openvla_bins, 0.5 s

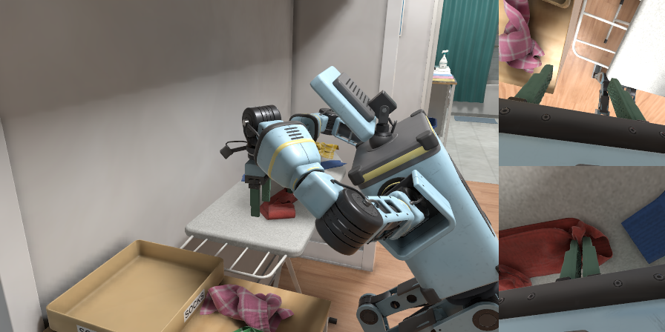R 156 87 1495, -2 96 28, 54 -22 81, 5. L 28 93 992, 0 94 33, 31 -32 90, 81. Base. Camera 1466, -1 -95 -33

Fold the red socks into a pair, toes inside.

126 127 125 128 128 127 8 128 128 128 128 128 128 187 128 128 128
